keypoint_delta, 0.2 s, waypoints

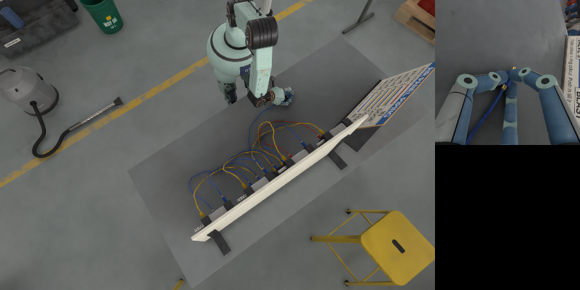R 283 1220 755, 73 57 37, 64 -40 -65, 8, tips 0 -8 143, 10 6 146, -10 14 146. Base. Camera 2083, -8 93 36, 100 8 0

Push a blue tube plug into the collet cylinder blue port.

R502503499504499493494506504t500504499i491495494m508487494 B500500500
